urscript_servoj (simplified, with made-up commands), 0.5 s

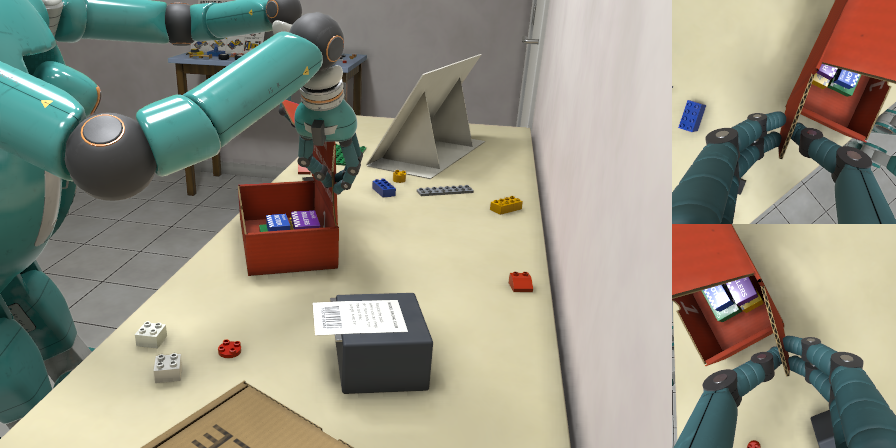R joints 67 44 -32 83 76 -92 63, 570 -154 179, 14 35 -93, 93 -36 0, 0, tips 0 -7 145, 12 6 146, -12 10 147. L joints 74 57 -49 90 -92 78 -108, 556 165 181, 17 -34 -93, -89 -45 1, 3, tips 0 12 146, 12 -6 146, -12 -9 147. Torso joints 472. Base. Camera 463 -1050 498, 11 91 -40, 99 -12 1
right: servoj([1.1771, 0.7690, -0.5500, 1.4569, 1.3180, -1.6121, 1.0947])
right: rq_move(255)
right: set_thumb([0.000, -0.007, 0.145])
right: set_index([0.012, 0.006, 0.146])
right: set_middle([-0.012, 0.010, 0.147])
left: servoj([1.2874, 0.9887, -0.8608, 1.5696, -1.6113, 1.3699, -1.8769])
left: rq_move(249)
left: set_thumb([0.000, 0.012, 0.146])
left: set_index([0.012, -0.006, 0.146])
left: set_middle([-0.012, -0.009, 0.147])
set_torso([0.472])
set_base([0.000, 0.000, 0.0000])

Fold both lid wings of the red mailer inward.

right: servoj([1.1386, 0.7160, -0.6043, 1.7854, 0.9858, -1.6967, 2.1507])
right: rq_move(254)
right: set_thumb([0.000, 0.016, 0.132])
right: set_index([0.012, -0.010, 0.138])
right: set_middle([-0.012, -0.012, 0.136])
left: servoj([1.3383, 0.9183, -0.9442, 1.8137, -1.9492, 1.4488, -0.8125])
left: rq_move(255)
left: set_thumb([0.000, -0.013, 0.132])
left: set_index([0.012, 0.011, 0.136])
left: set_middle([-0.012, 0.016, 0.135])
